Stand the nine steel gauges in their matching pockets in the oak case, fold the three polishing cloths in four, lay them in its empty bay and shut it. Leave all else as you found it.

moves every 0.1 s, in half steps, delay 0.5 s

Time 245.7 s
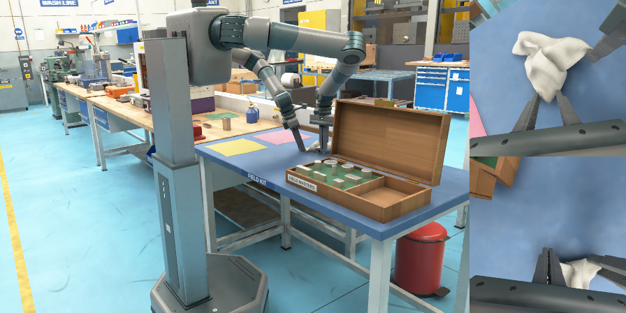C517 R597631688500600500427500569003e605512621 L576636715534594502507500400040e521527778

hold
hold
L498500501
hold
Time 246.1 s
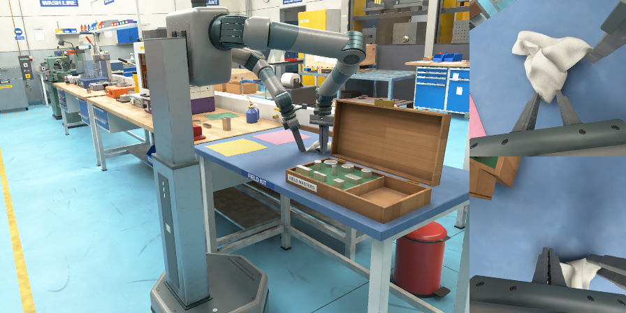C517 R597631688500600500427500569003e605512621 L576636715534594502507500400040e521527778

L498502501
hold
hold
L498500501
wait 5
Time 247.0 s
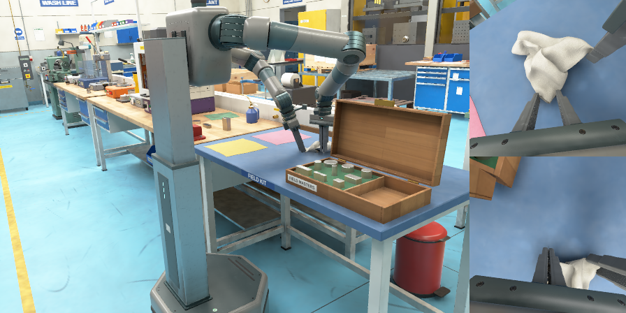C517 R597631688500600500427500569003e605512621 L576637715534594502507500400040e521528778

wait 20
L498502501
hold
L498500501
hold
hold
hold
hold
hold
L498500501500500500490
hold
hold
hold
hold
hold
hold
hold
hold
hold
hold
